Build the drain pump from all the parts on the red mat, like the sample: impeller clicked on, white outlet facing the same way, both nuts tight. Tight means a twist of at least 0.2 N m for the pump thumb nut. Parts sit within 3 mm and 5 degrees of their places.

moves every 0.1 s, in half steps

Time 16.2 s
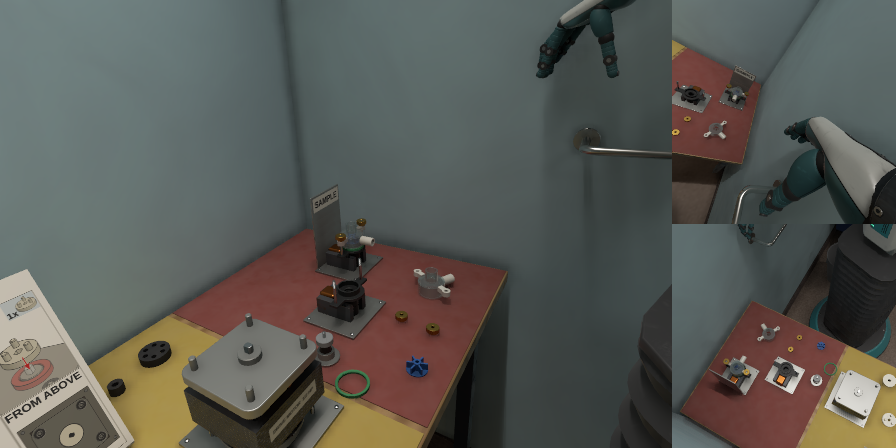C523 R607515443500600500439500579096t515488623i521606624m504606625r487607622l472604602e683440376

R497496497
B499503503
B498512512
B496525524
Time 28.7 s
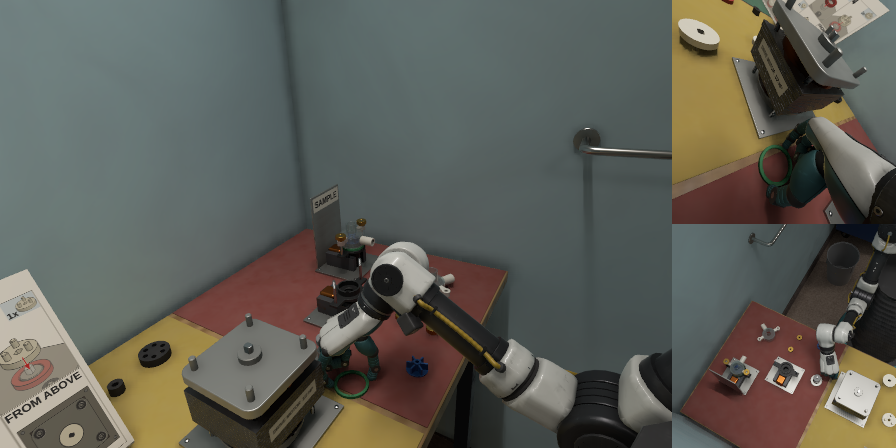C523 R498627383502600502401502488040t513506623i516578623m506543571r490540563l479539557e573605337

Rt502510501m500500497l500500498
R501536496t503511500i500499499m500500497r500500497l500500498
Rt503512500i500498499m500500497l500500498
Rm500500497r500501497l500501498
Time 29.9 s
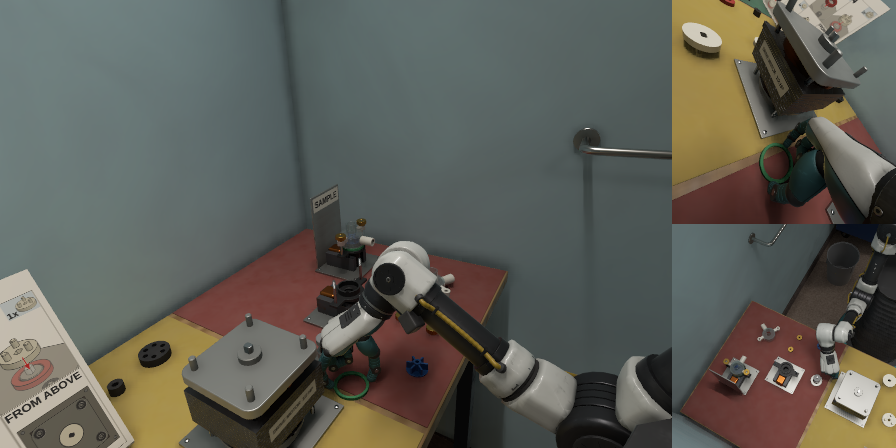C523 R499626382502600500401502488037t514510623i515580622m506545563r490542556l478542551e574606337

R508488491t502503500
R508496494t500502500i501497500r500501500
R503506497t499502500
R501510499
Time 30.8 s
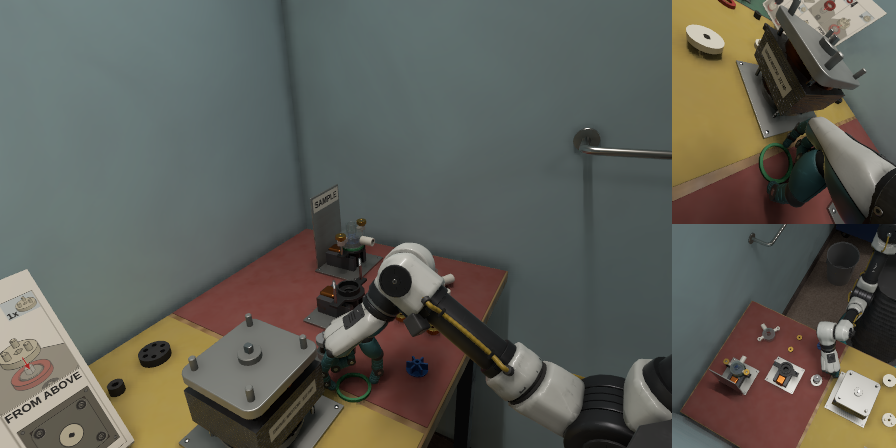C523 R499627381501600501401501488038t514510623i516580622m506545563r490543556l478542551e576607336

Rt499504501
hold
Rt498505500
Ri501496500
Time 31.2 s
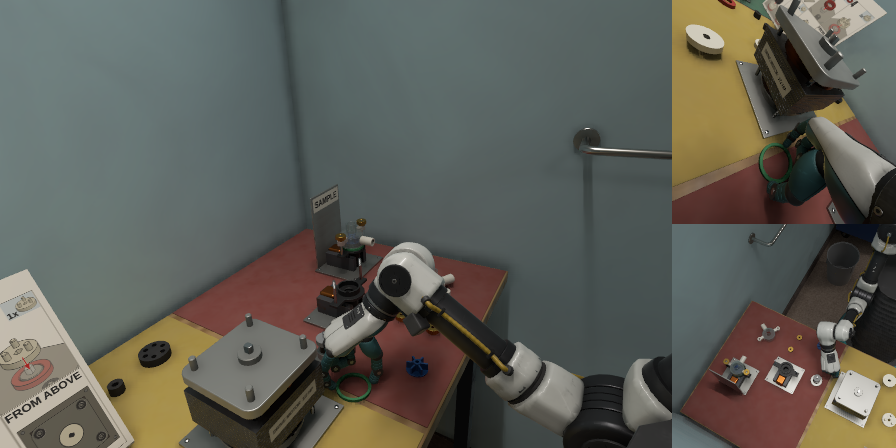C523 R499626381501600501401501488037t514510623i516580622m506545563r490543556l478542551e576607337

hold
R501512499
R501516499t498505500i500496499
R503522497
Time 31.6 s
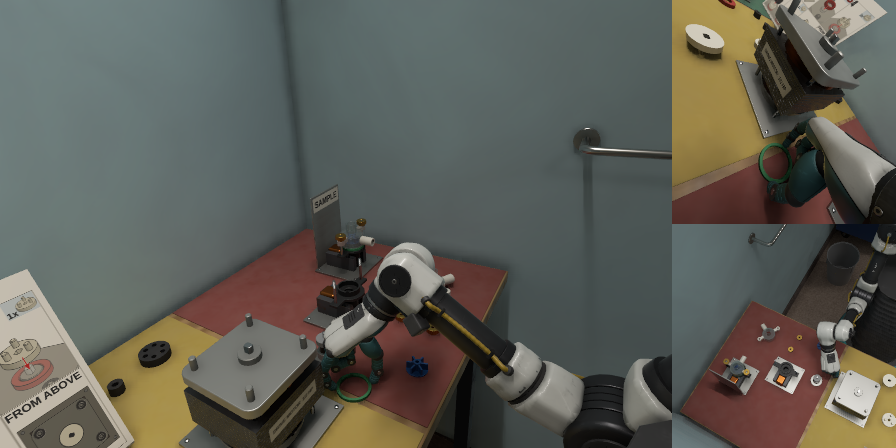C523 R499627381501600501401501488037t514510623i516579622m506545563r490543556l478542551e576607337

Rt501507500i499497499
hold
R501522499
hold
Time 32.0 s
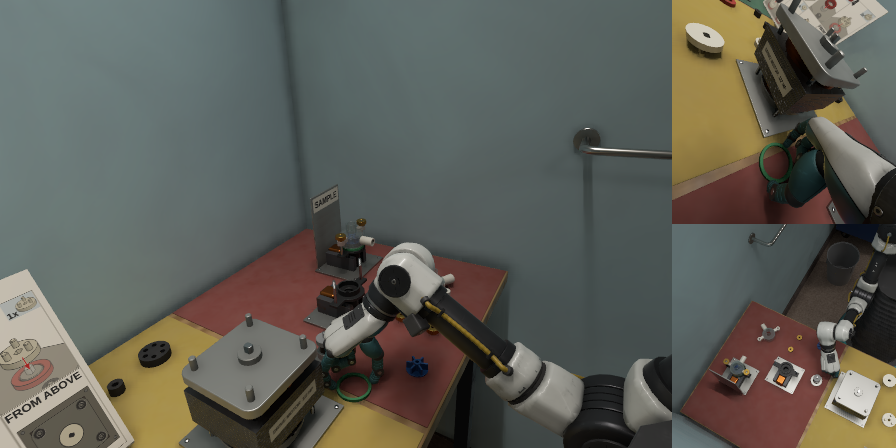C523 R500627381501600501401501488037t515510623i515580622m506545563r490543556l478542551e576607336

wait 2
R501516496
R501512496
R501506496
R501500496i501497500
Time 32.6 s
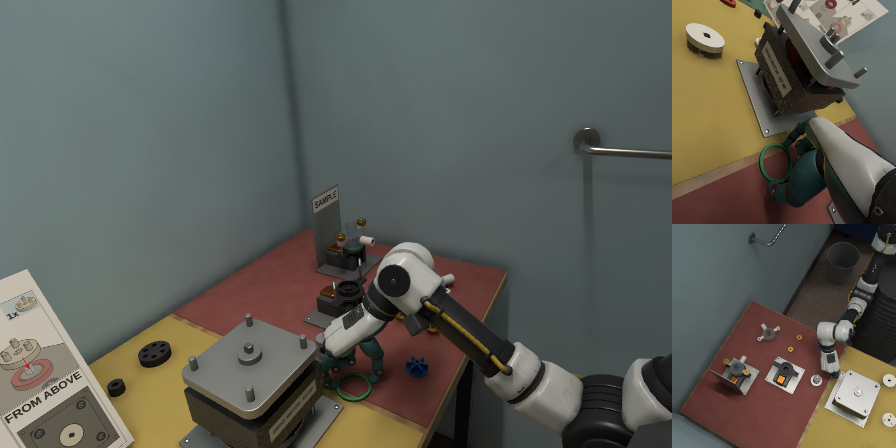C523 R500627381501600501401502488037t515511623i515580622m506545563r490543556l478542551e576607337

R500492497
R500484497
R500474497t501505500
R501470496i500496500
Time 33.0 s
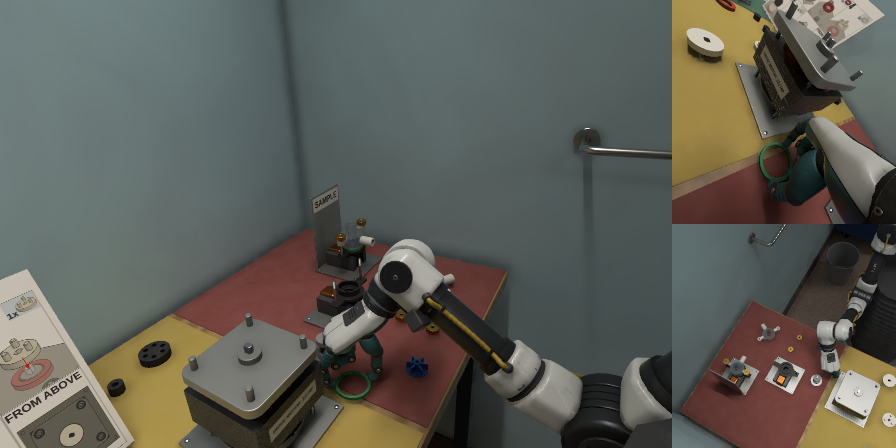C523 R500625381501600500401501488036t515512623i516581622m506545563r490543556l478542551e576607337

R500470497
R501474499
R501482499
hold
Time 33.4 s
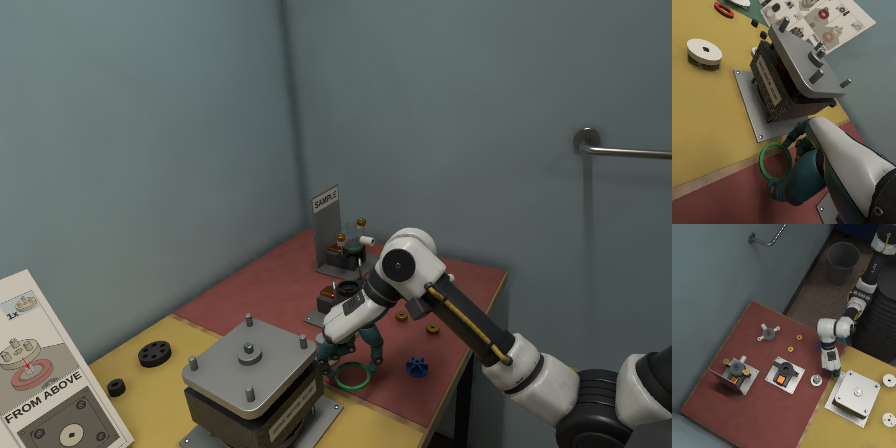C523 R500620381500600500401500488036t515512623i515581622m506545563r490543556l478542551e574606338

R500496497
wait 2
R500480500
R500462506
R500446531500506500500
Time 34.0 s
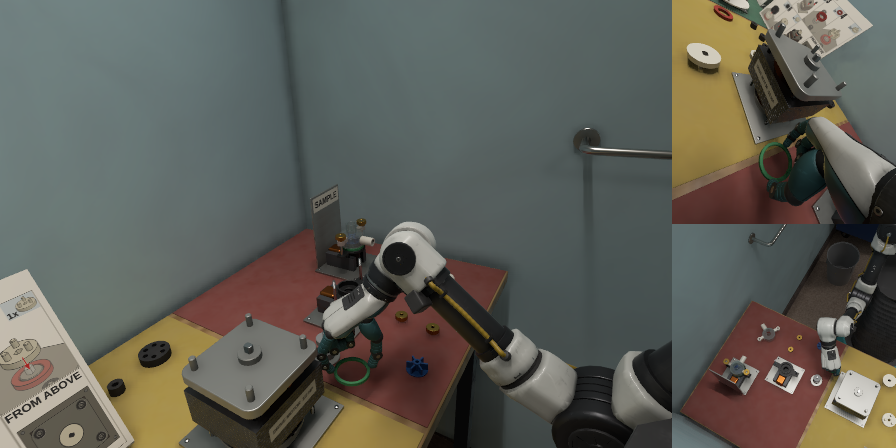C523 R499616382500600500401500488036t515512623i515581622m506545563r490543556l478542551e573605339

R503444559499512499500
R505444581499516499500
R505444589499518499500
R505446592499518499500
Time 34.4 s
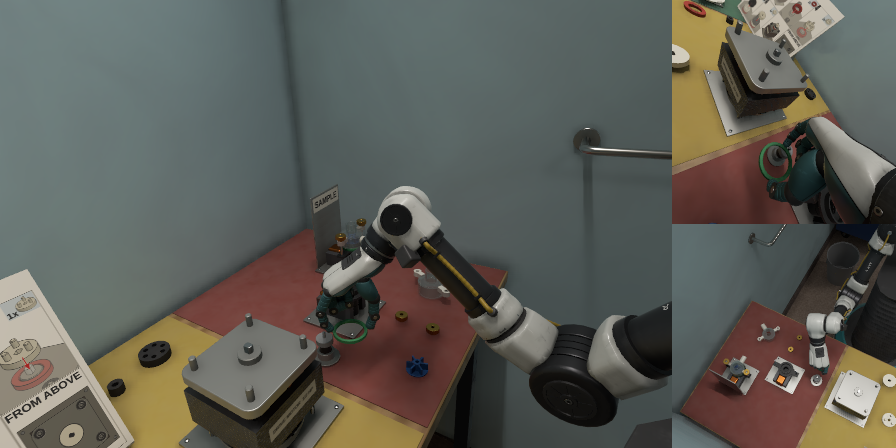C523 R500606396501600499400501497036t515512623i515581622m506545563r490543556l478542551e573599354

R502446592499518499500
R503446590500518500500
R503446590500518500500
R505450589501518499500
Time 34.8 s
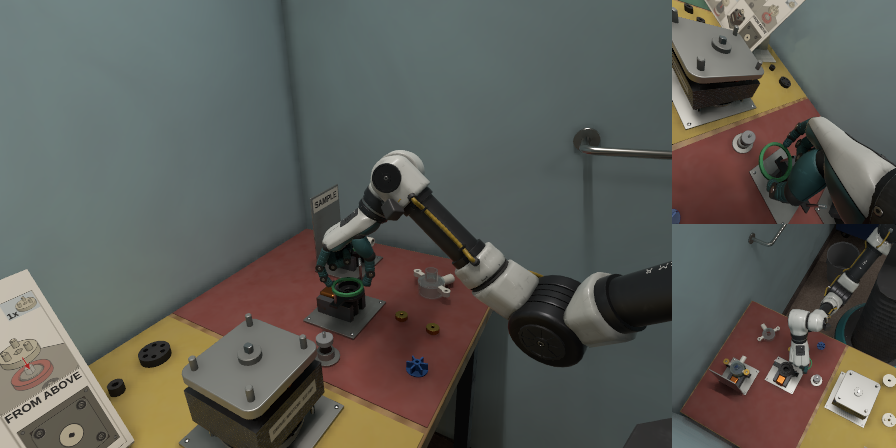C523 R500596415502600498400502510036t515512623i515581622m506545563r490543556l478542551e571588368

R503458588501516499500
R503480582501516499500
R505506569500514500500
R503538542
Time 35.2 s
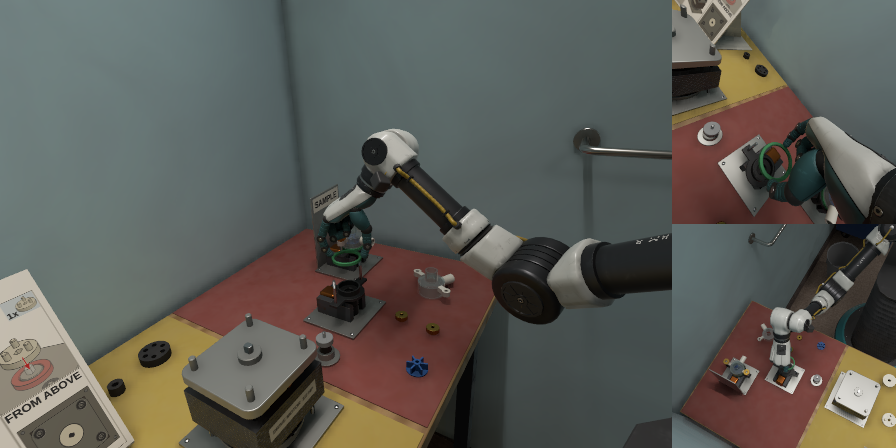C523 R501592432502600497402503520036t515512623i515581622m506545563r490543556l478542551e568578375

R501556516
R501558499
R501544496
R500522497
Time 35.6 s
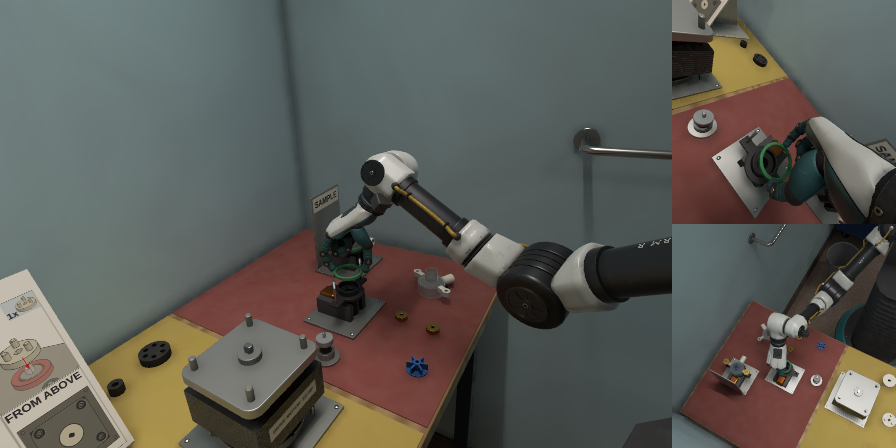C523 R501603435502600497402503521036t515512623i515581622m506545563r490543556l478542551e570580374

hold
hold
hold
R501496496
R501496496500502500500
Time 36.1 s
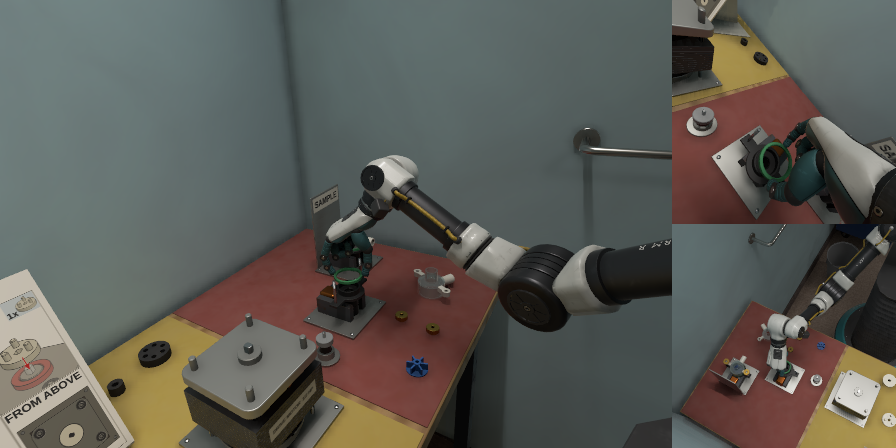C523 R501604435502600497402503521036t515512623i515581622m506545563r490543556l478542551e570581374

hold
hold
R500506492
R499518487
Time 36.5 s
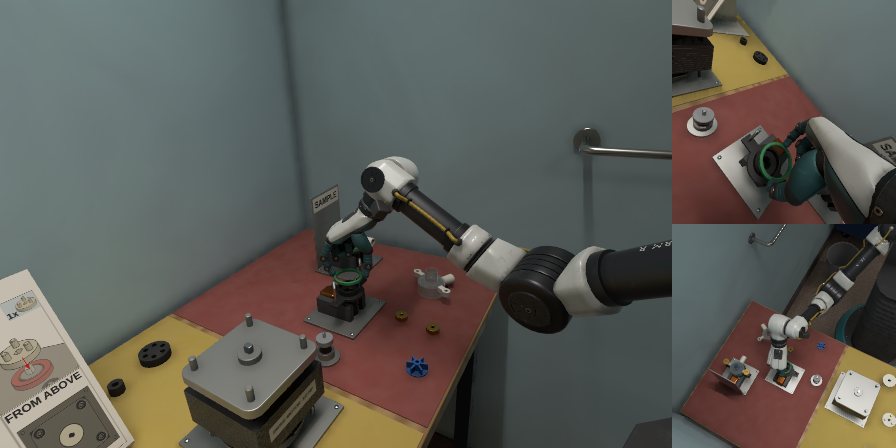C523 R501605434502600497403503522036t515512623i515581622m506545563r490543556l478542551e570581374

R499524487
R499520493
R501518496
R501516496
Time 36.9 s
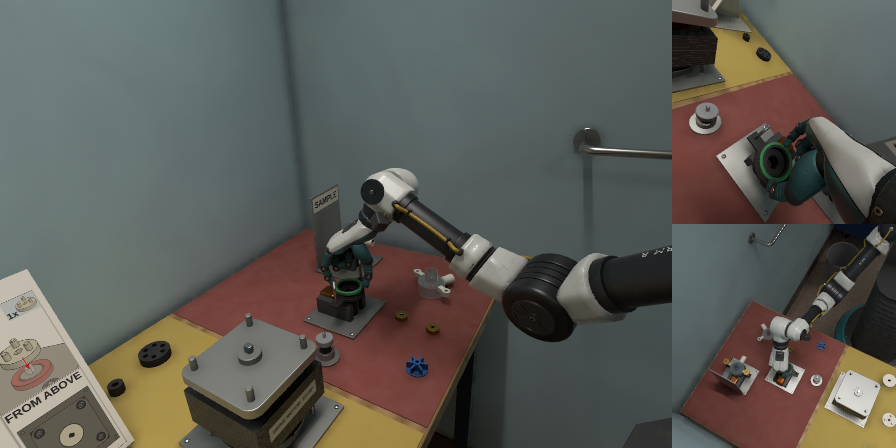C523 R501610433502600497403503522036t515512623i515581622m506545563r490543556l478542551e571584372

R500510497
R500502497
hold
hold
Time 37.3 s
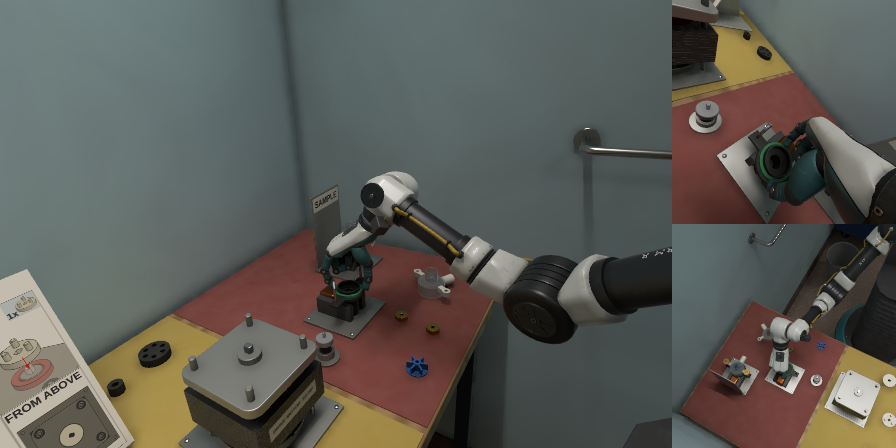C523 R501612433502600497403503522036t515512623i515581622m506545563r490543556l478542551e571584372

Rt499502500i500498500
Rt500499500i500499500
Rt500498501i500502504
Rt500496501i500502504
Ri500503503
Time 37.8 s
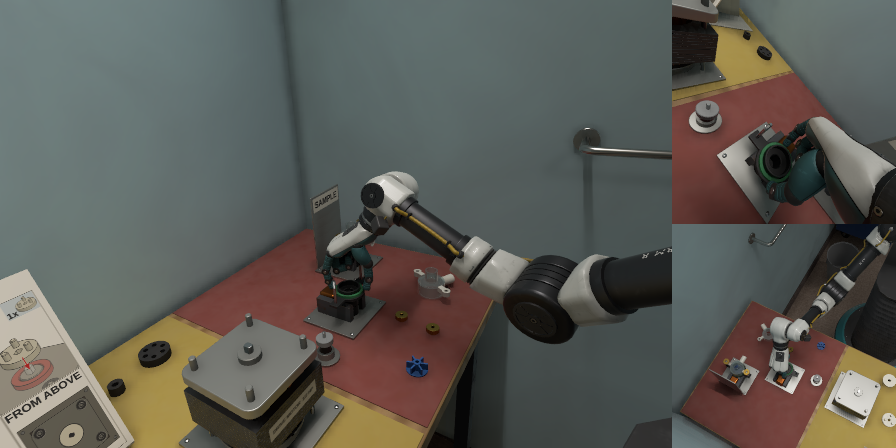C523 R501611433502600497403503522040t515509624i515583626m506545563r490543556l478542551e571584372

Rt500497500i500505500m500499503r500498502l500499502
hold
Rt500496500i500505499m500500506r500499504l501498503
Rt500495500i500505500m500500506r500499503l501497503
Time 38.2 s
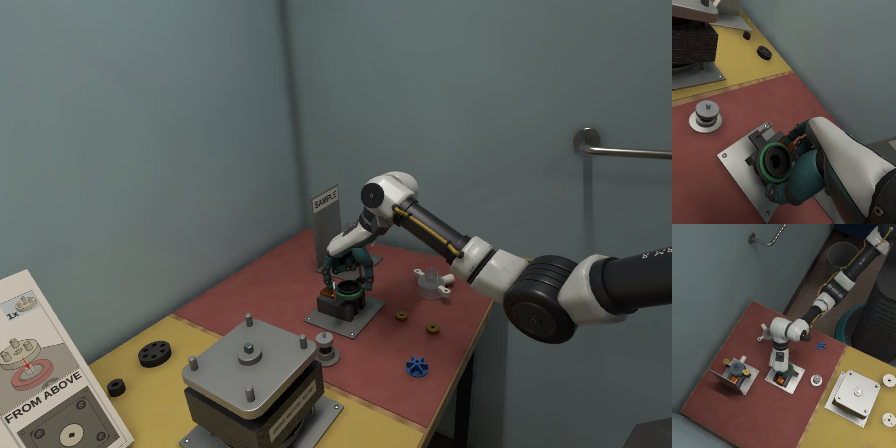C523 R501612433502600497403503522045t515506624i515588626m506544566r490541558l478541553e571584372

Rm500500506l501499505
Rt500497500i500503500m500500505r500499505
Rt500498500
Rm500500502r500500504l500500502
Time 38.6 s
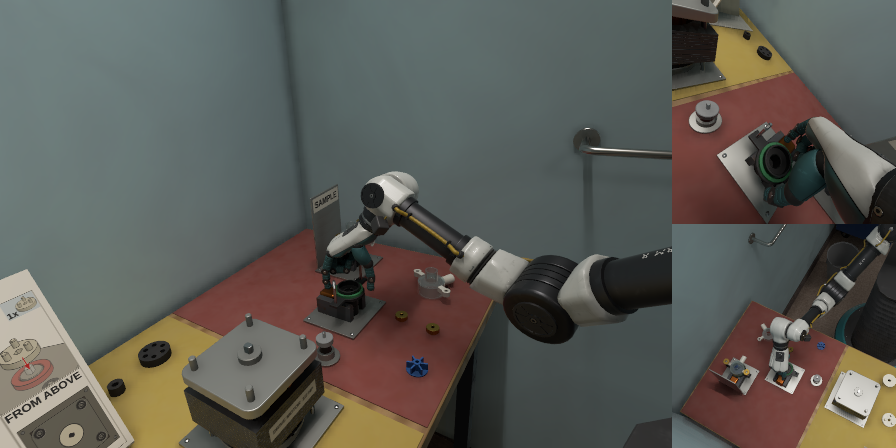C523 R501612433502600497403503522052t515501624i515592626m506544573r490540563l479539558e571584372

R500494497i500501500r500500502l500500502
R500492497r500500502
R500488497r500500501
R500482497
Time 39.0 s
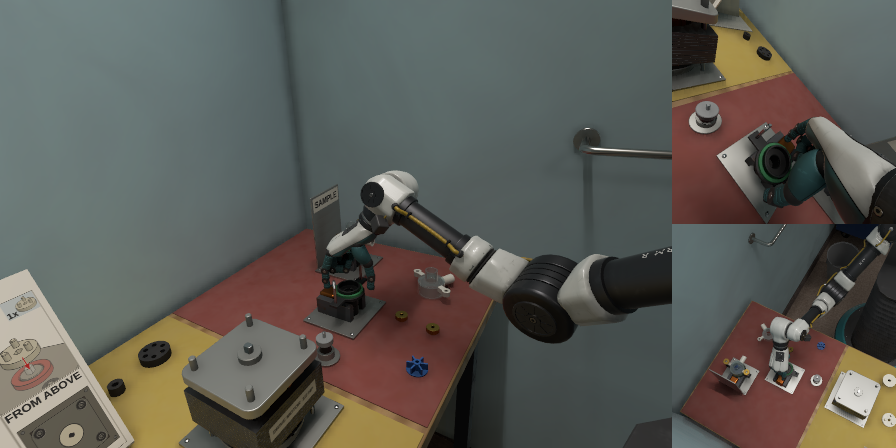C523 R501611433502600497403503522053t515501624i515593626m506544574r490540566l478539559e571584372

R501474499
R501466499
R500460497
R500462497
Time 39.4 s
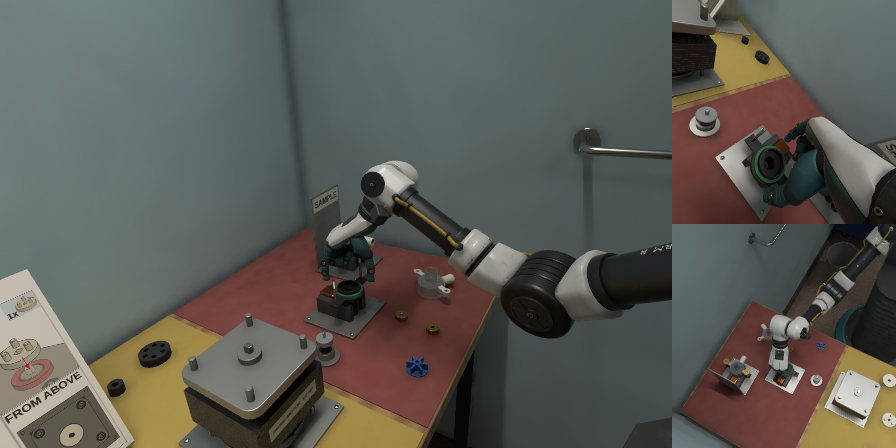C523 R501605433502600497403503522053t515501624i515593626m506544574r490540566l478539560e571582373

R500468497
R501480496
hold
hold
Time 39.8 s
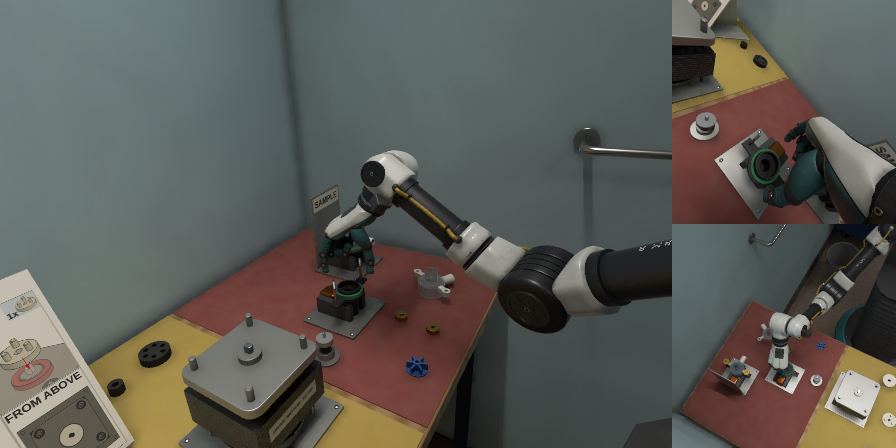C523 R501601433502600497403503522053t515501624i515593626m506544574r490540566l478539560e570581374

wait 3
Rt500499500i500501500
Rt500497500i500504500
Rt500492500i500508499
Rt500489499i500510498
Rt500490498i500508498
Rt500495499
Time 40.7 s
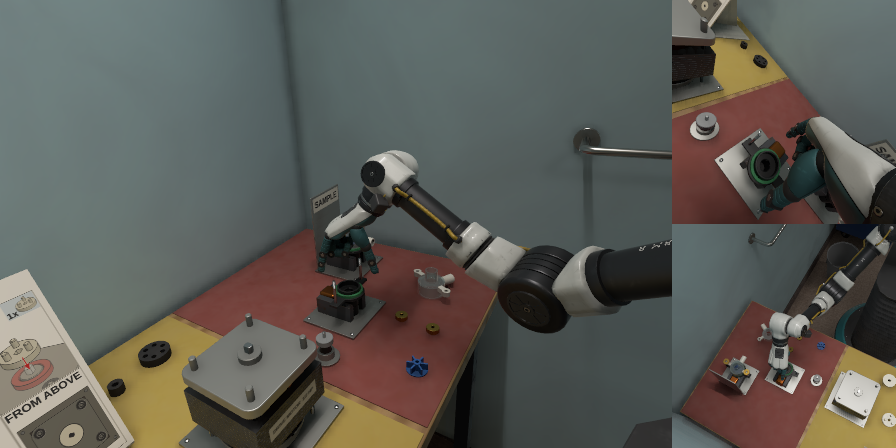C523 R501601433502600497403503522069t515490624i515604624m506544574r490540566l478539560e570581374

hold
hold
hold
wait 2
R507476490503496500500t500510501i500484502
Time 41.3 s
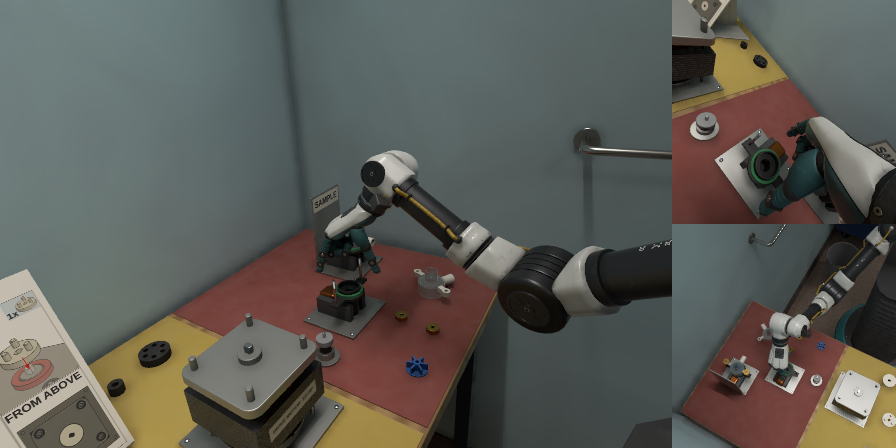C523 R501601433502600497403503522071t515488623i515605624m506544574r490540566l478539560e570581374

R515462479504492501500t500511501i500482502
R537476455506484503500t500514501
R556508429507478504500t500512500i500489500
R568526415510472507500t500512500i500489500
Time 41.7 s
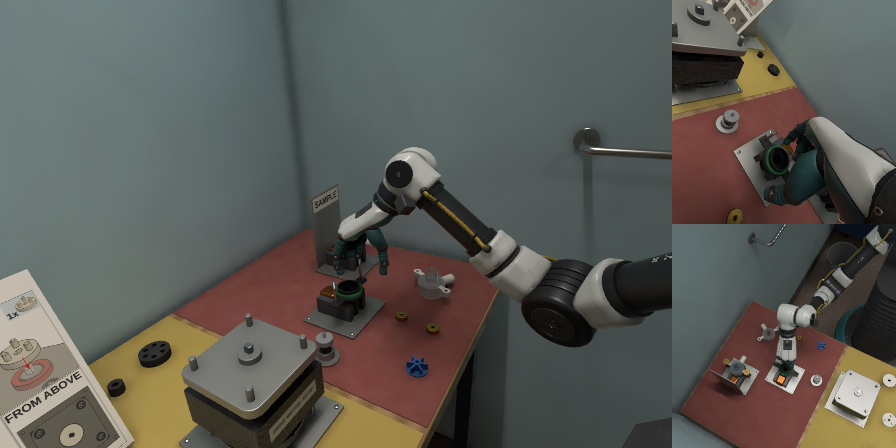C523 R509599423500600503401499510045t515505624i515585626m506544574r490540566l478539560e579587373

R568530412509470508500t500512500i500489500
R566530413509470508500t500512500i500496500
R568532412510470507500t501500500i500498500
R568532412510470507500t501507499i501490498m500500499r500500499l501500499
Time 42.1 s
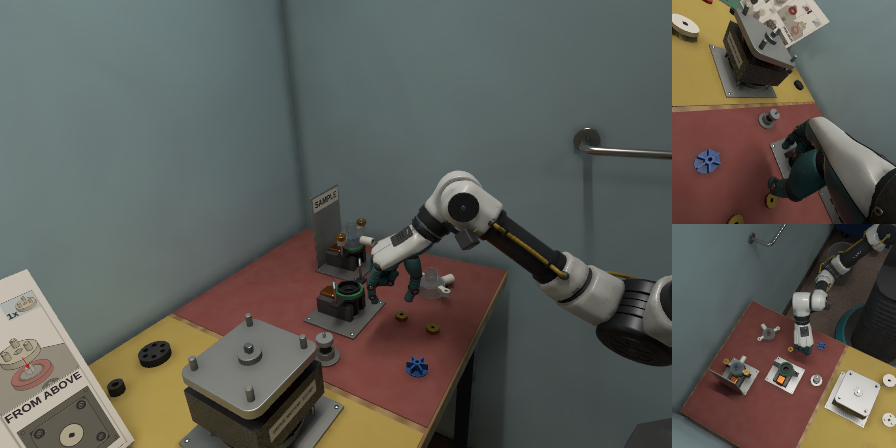C523 R522606407493599510401494490032t515514625i515577626m506544574r490540566l478539560e605595370

R566532413509470506500t500502500i500498500m500500501r500500501l501500500
R556526423506474506500r500500501
R544520439504480504500t499501500m500500501r500500501
R524512465501488504500i500501500
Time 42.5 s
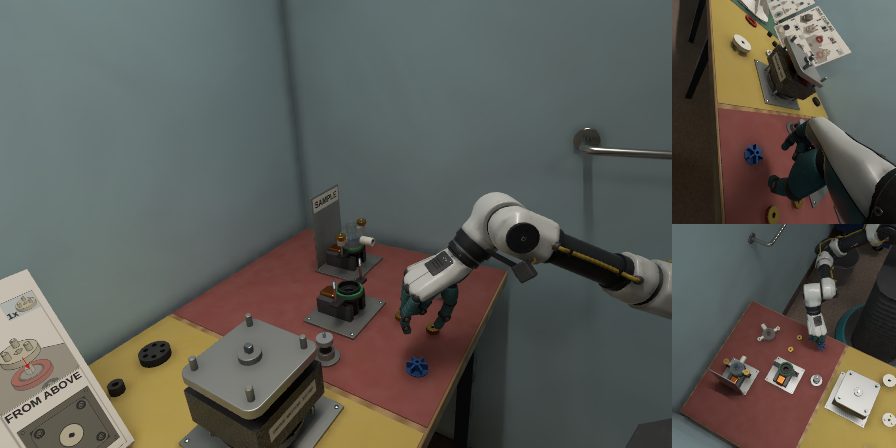C523 R532610395488598513404492475027t515518624i515575626m506543575r490540567l479539559e630590370

R508504486
hold
hold
hold
hold
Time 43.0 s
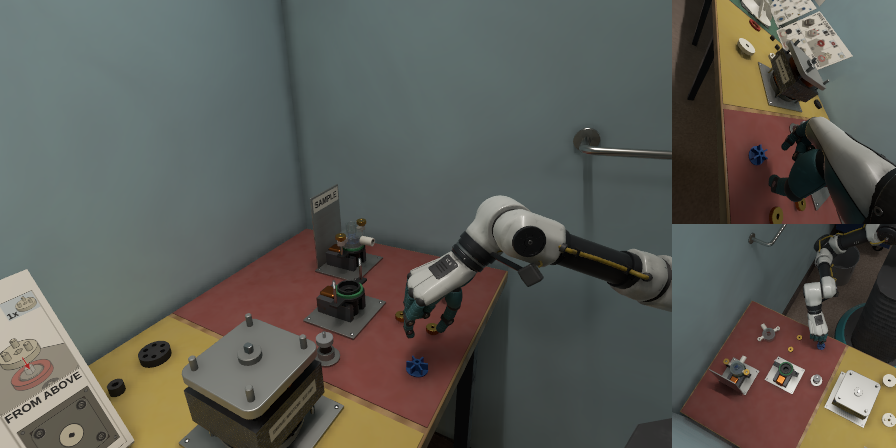C523 R533611393487598512404490473026t515518624i515575625m506543575r490540567l479539560e634588370

hold
R493506493496500493500
R484516487490500487500
R476528482484502485500
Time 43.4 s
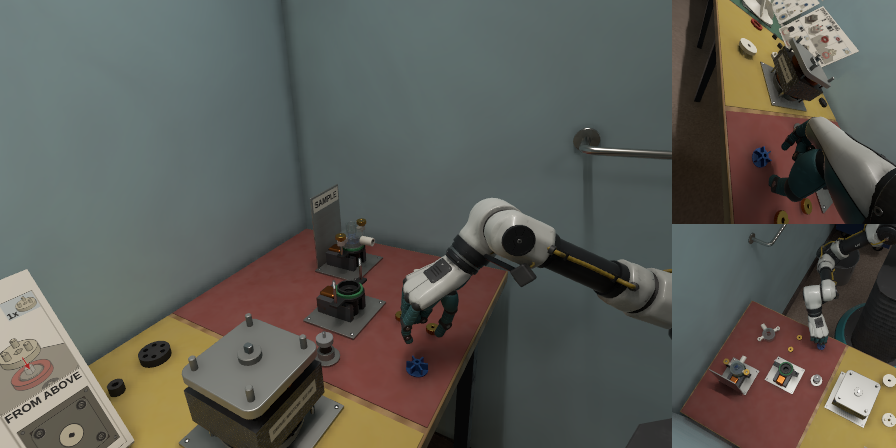C523 R531614392492599508404494473026t515518624i515575625m506543575r490540567l479539560e628593368

R474534480483502480500
R480540483487500484500
R490538490
R499534496499500499500
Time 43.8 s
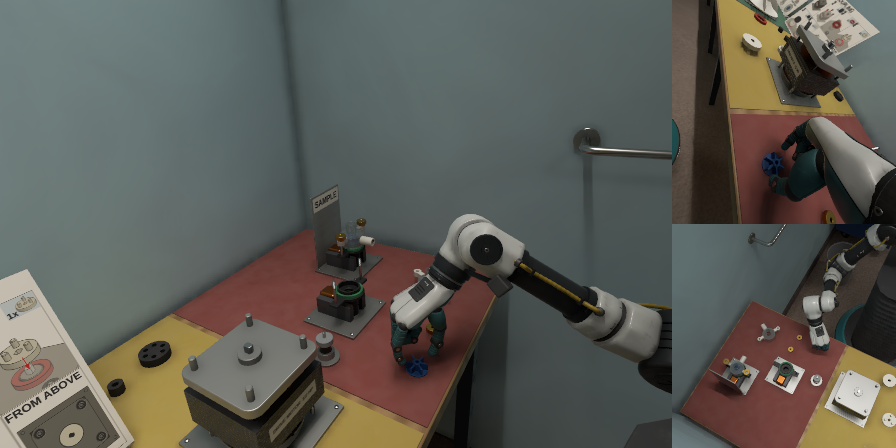C523 R528622389500600500404500474026t515518624i515575625m506543575r490540567l479539560e614602360

R501524499
R501514499
hold
hold
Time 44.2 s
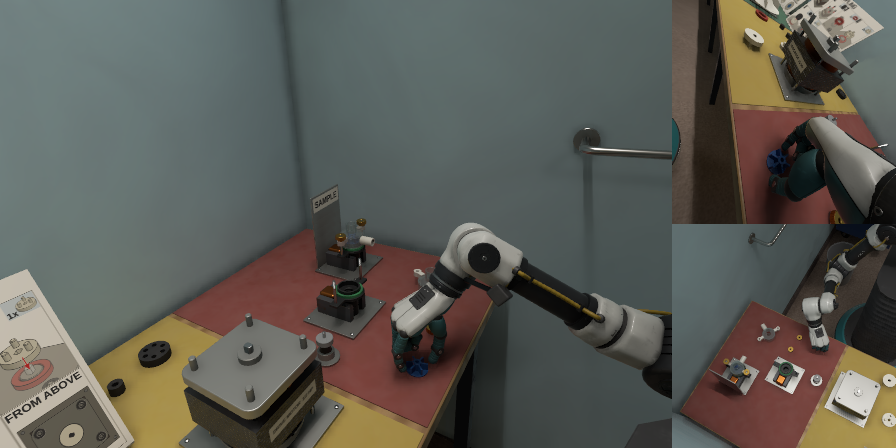C523 R528625389500600500404500474026t515518624i515575625m506543575r490540567l479539560e614603358

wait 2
Rt500505500i500495500
hold
Ri500495500
Rt500504500i500495500
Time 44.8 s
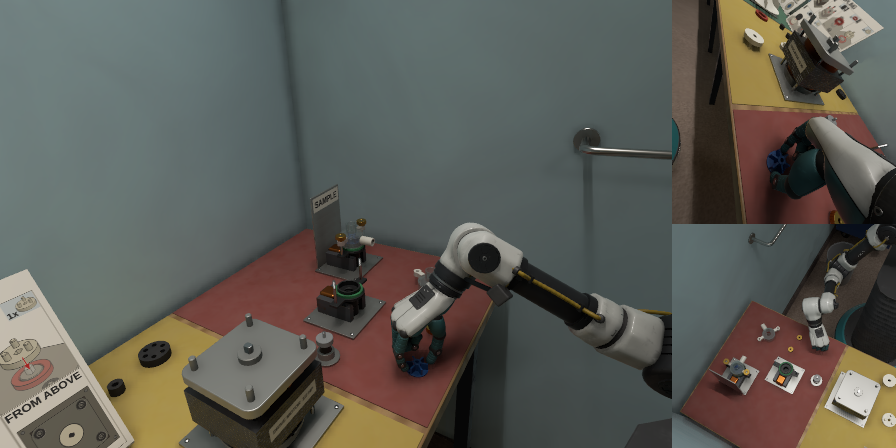C523 R528625389500600500404500474019t515523624i515571626m506543575r490540567l479539560e614603358

Ri500495500
Rt500503500i500495500
Rt500504500i500495500
Rt500504500i500495500
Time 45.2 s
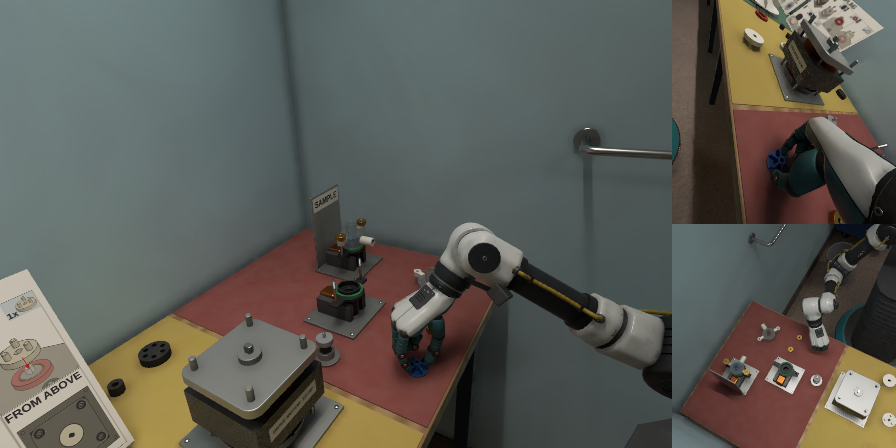C523 R528625389500600500404500474013t515527624i516565626m506543575r490540567l479539560e614603358

Rt500504500i500495500
Rt500504500i500494500
Rt500504500i500494500
Rt500505500i500498499
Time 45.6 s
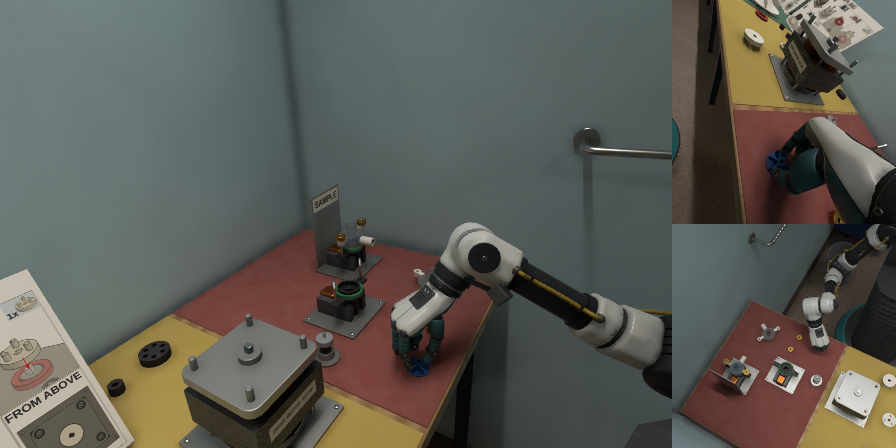C523 R528625389500600500404500474008t515529625i515561626m506543575r490540567l479539560e614603358

Rt500506498i501493497m500500499r500500499
Rt501512496i502487495m500500497r500500497l500500498
Rt501517494i503481493
Rt502517495i503483494m500500497r500500497l501500497
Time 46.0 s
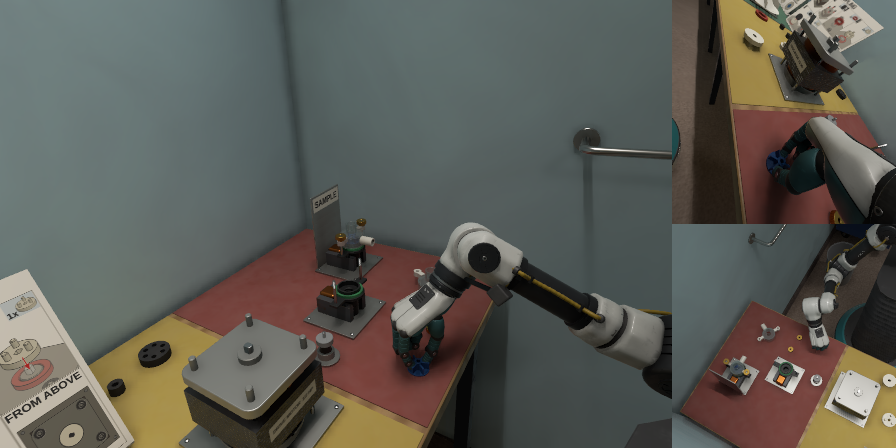C523 R528625389500600500404500474004t515532624i516557625m506544572r490540564l479539558e614603358

Rm500500497r500500497
Rm500500497r500500497l501500498
Rt502516495m500500497r500500497l500500498
hold
Rm500500497r500500497l500500498
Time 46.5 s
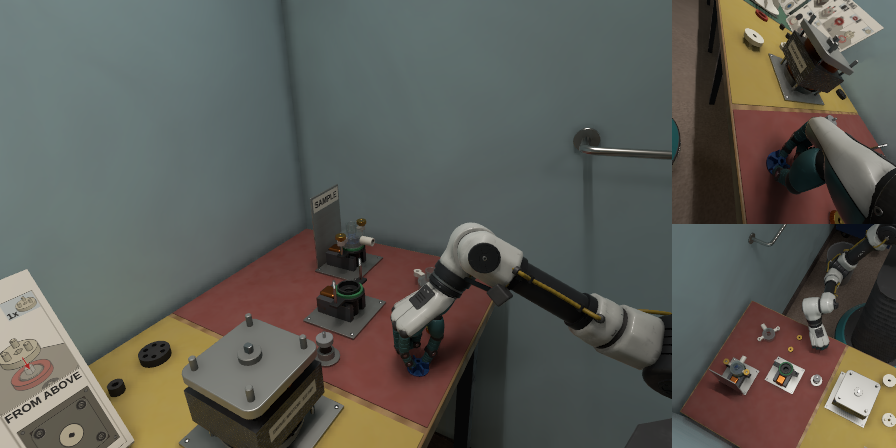C523 R528625389500600500404500474004t515532624i516557625m506544568r490540560l479539555e614603358

R500492497
R500474497m500500497r500501497l500501498
R496450499
R477434506500508500500m500500497l500501498
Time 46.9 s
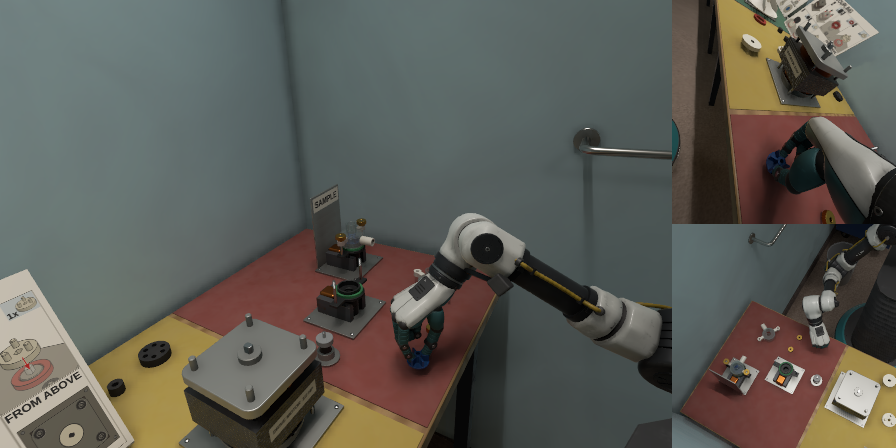C523 R528619389500600500403500474004t515532624i516557625m506544565r490541557l479540552e614602360

R455430514500518500500
R431444522500526500500m500501498r499501499l500501499
R417460524500530500500
R411474527500534500500
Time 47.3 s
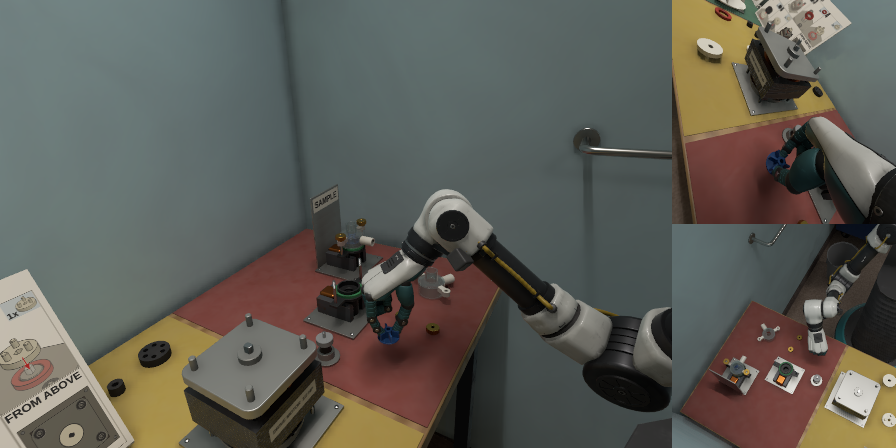C523 R514609394500600499400500492005t515532624i516558625m506545563r490541556l478541551e594603358

R410476529501534499500r500502499
R410478529501534499500
R411478527503534500500
R424480523503530500500
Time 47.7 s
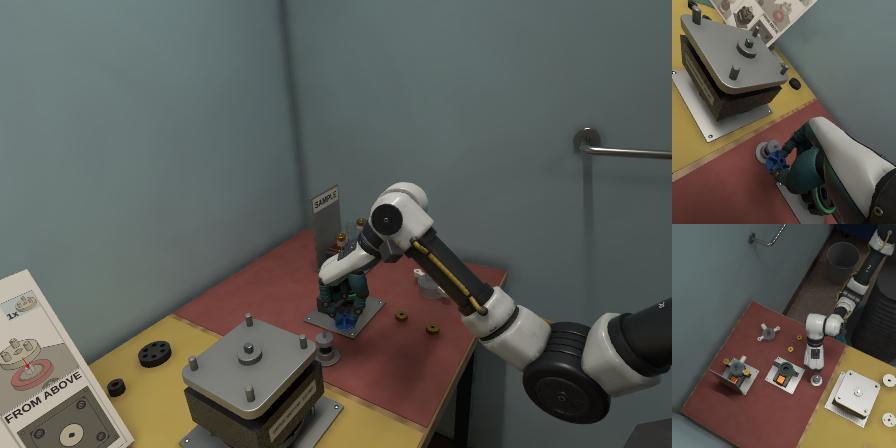C523 R496606400500600499401500516005t515532624i516558625m506545563r490543556l478541551e570599352

R439484519503524500500
R468490510
hold
hold
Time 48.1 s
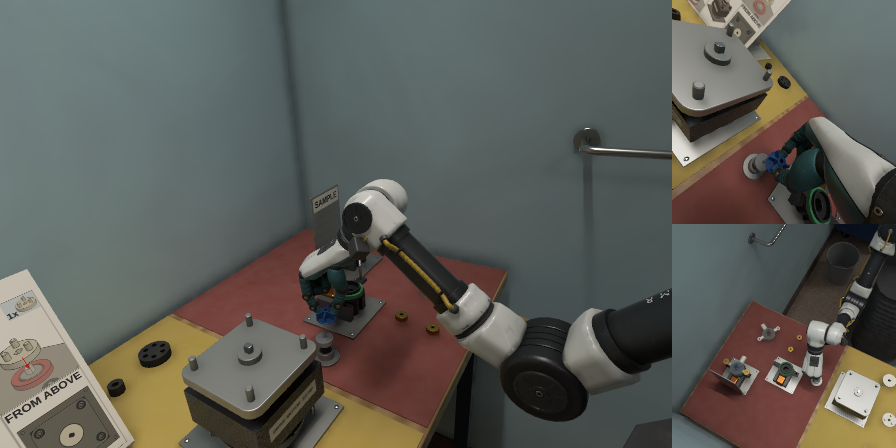C523 R490604402501600500403501523005t515532624i516558625m506545563r490543556l478541551e562595350

Rt503517495i502485495
hold
hold
hold
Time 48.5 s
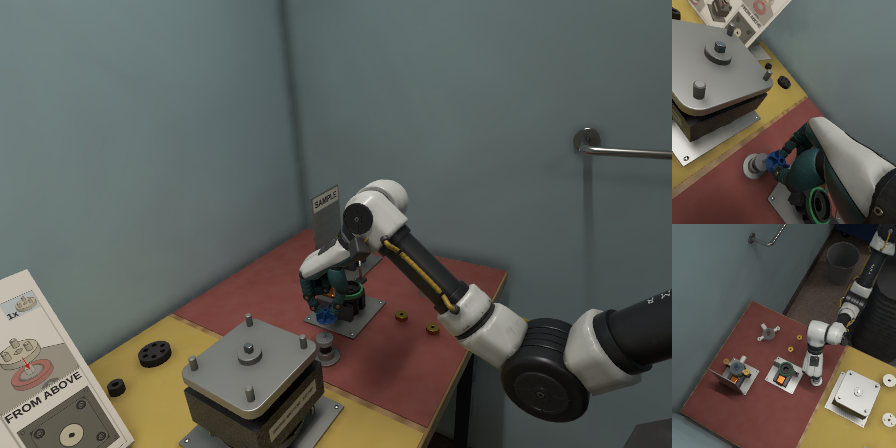C523 R490604402500600500403500523004t516532624i516558626m506545563r490543556l478541551e562595350

R496506493500502500500
R491516489
R490524484
R493524487
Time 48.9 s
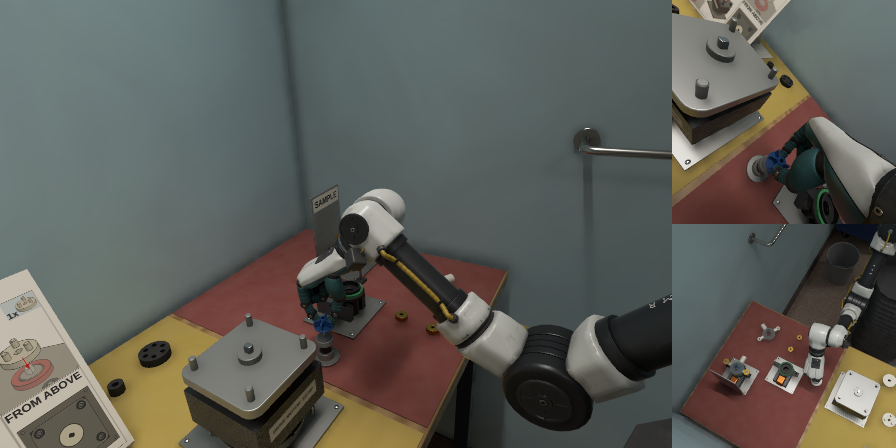C523 R488608400500600500403500524004t516532624i516558626m506545563r490543556l478541551e562596348

R494524492
R499522496
R500518497
R501514499
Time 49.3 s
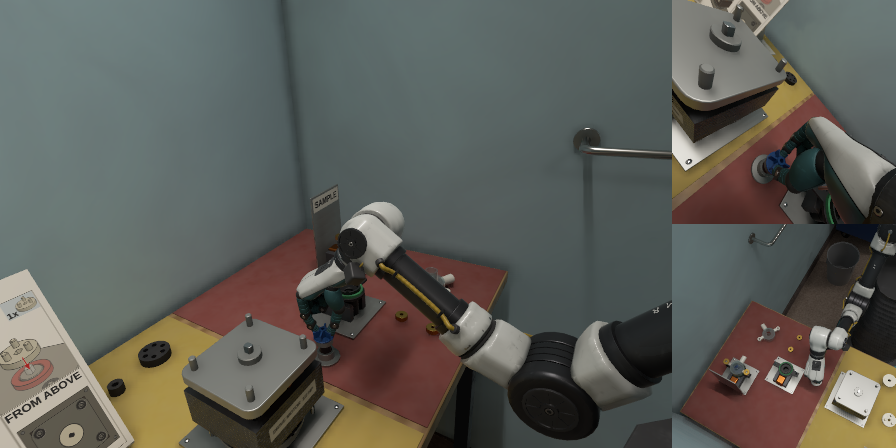C523 R488613400500600500403500524004t516532624i516558625m506545563r490543556l478541551e563597346

R501508499
R501508499
R500508497
hold
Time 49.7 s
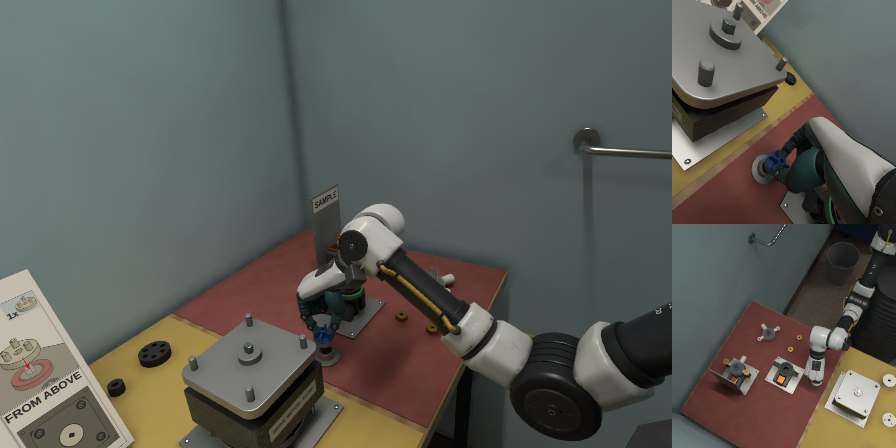C523 R488613400500600500403500524004t516532624i516558625m506545563r490543556l478541551e563597346

hold
R501492496
R501476496
R500460497
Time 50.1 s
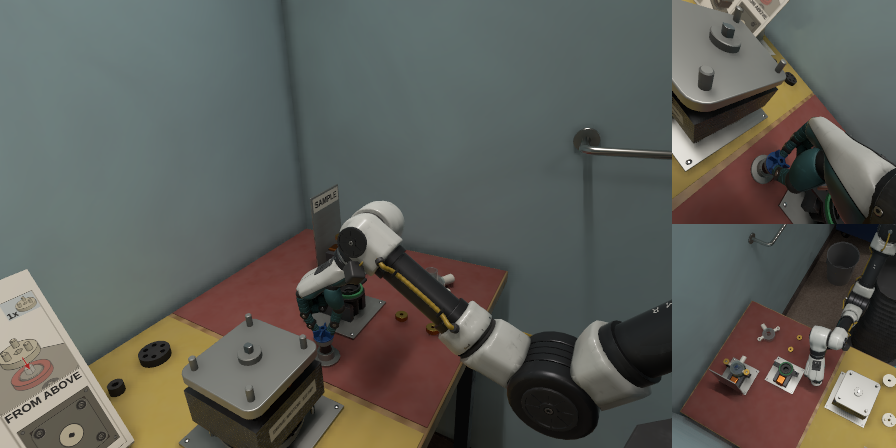C523 R488611400500600500403501524005t516532624i516558626m506545563r490543556l478541551e563597346

R501454499
R503468497
R501484496
R500494497
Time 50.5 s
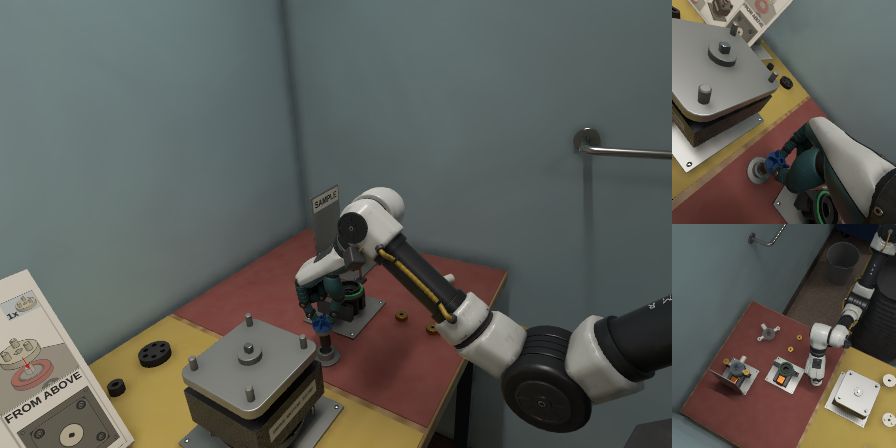C523 R488606399500600500403500524005t516532624i516558626m506545563r490543556l478541551e561595347

hold
hold
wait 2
R500472497
R501444499
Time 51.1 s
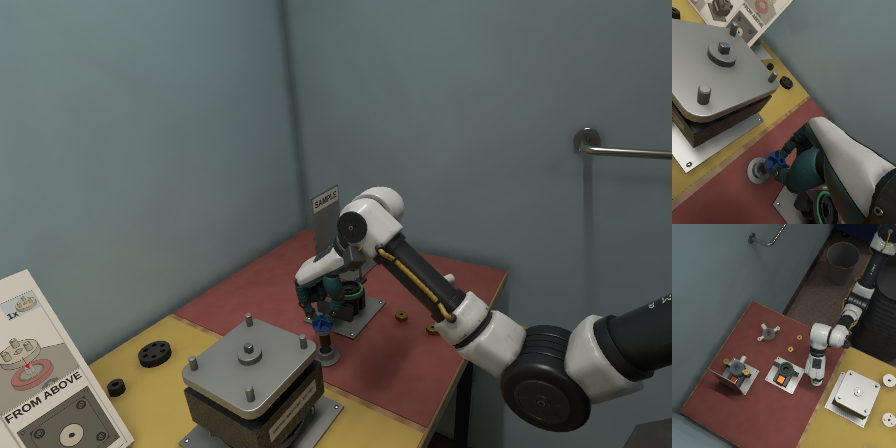C523 R488605400501600500403501524005t516532624i516558626m506545563r490543556l478541551e561595347

R504416507
R510410521
R519420547
R529436571499500501500
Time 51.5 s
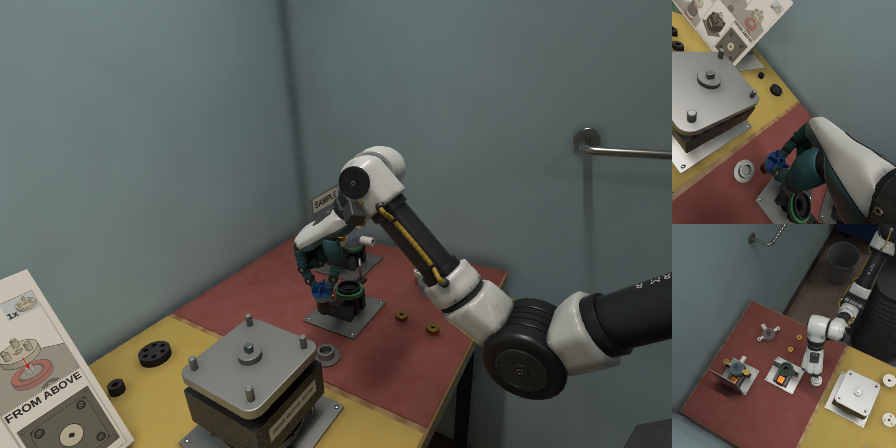C523 R489589404500600500403500524005t516532624i516558626m506545563r490543556l478541551e557588355

R537456585
R539468589500500503500
R537480588500500503500
R534492582500500503500
